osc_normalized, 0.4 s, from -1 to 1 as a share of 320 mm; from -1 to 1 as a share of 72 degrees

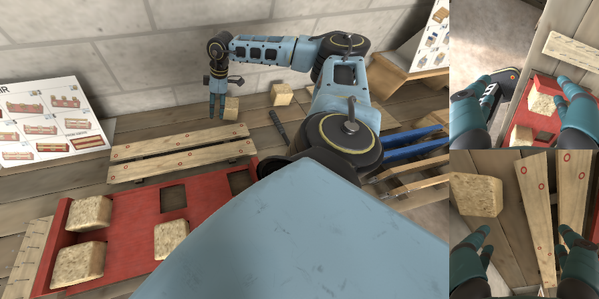R 462 -409 127, 6 8 -100, -67 74 2, 106, tips 19 -61 131, 19 61 131, -19 61 131, -19 -61 131. L 344 363 158, 0 0 -100, 96 -27 0, 103, tips 19 59 131, 19 -59 131, -19 -59 131, -19 59 131. Base. Head -48 57. Camera 99 -52 585, 36 -40 -84, -74 -67 0

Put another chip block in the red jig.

[0.058, -0.254, -0.019, -0.037, 0.035, -0.039, -0.89, 0.000, 0.000, 0.000, 0.000, 0.000, 0.000, 0.000, 0.000, 0.000, 0.000, 0.000, 0.000, 0.000, -0.001, 0.000, 0.000, 0.000, 0.000, -0.83, 0.000, 0.000, 0.000, 0.000, 0.000, 0.000, 0.000, 0.000, 0.000, 0.000, 0.000, 0.000, 0.000, 0.000, 0.000, 0.000, 0.000]
